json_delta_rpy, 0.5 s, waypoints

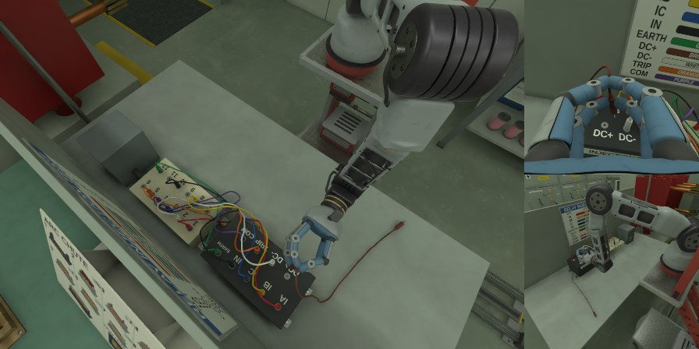R 739 228 210, 100 6 -6, 7 -98 19, 0, tips 18 -8 143, 18 2 141, -18 10 144, -18 -11 144. Base. Camera 862 221 830, -36 -28 -89, -64 77 1

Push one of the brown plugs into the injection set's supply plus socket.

{"arm": {"position": {"x": 11.6, "y": 0.7, "z": -23.1}, "rotation": {"roll": 11.1, "pitch": -3.0, "yaw": -3.3}, "thumb": {"thumb_x": 0.2, "thumb_y": 25.7, "thumb_z": -16.8}, "index": {"index_x": 0.0, "index_y": -32.5, "index_z": -25.2}, "middle": {"middle_x": 0.0, "middle_y": -40.9, "middle_z": -29.3}, "ring": {"ring_x": 0.0, "ring_y": 42.0, "ring_z": -30.5}}, "base": {"forward": 0.0, "left": -0.1, "turn_left": 0.0}}
